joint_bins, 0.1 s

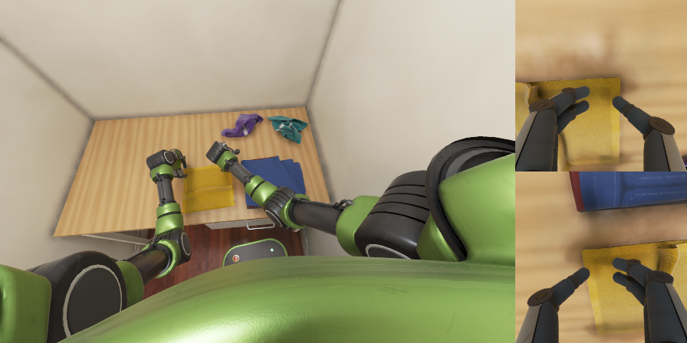R joints -33 22 64 -28 -55 -134, 583 55 879, 0 0 -100, -100 6 0, 32, tips 0 -25 145, 12 24 147, -12 24 146. L joints 8 10 81 16 -53 155, 591 269 878, 0 0 -100, 98 -21 0, 32, tips 0 25 145, 12 -24 147, -12 -24 146. Torso joints 758. Base. Head -12 64. Camera 95 -12 1742, 43 -9 -90, -21 -98 0

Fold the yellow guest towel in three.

129 129 125 128 130 128 65 128 128 128 128 128 128 128 128 128 128 130 125 127 129 129 66 128 128 128 128 128 128 128 128 128 128 128 128 128 128 128
